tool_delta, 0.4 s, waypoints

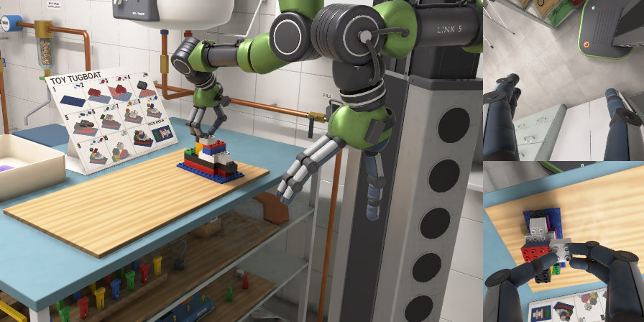R -78 392 1341, -1 100 -1, -67 -1 -74, 14, tips 0 -17 129, 12 15 131, -12 15 131. L 143 282 663, -27 96 -8, 92 28 27, 126, tips 0 75 145, 12 -74 147, -12 -74 147. Base. Camera 529, 2 32 95, 100 -5 0

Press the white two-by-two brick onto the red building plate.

R481452498502500500486t500509495i500493496m500493496 L500500500 B500500500
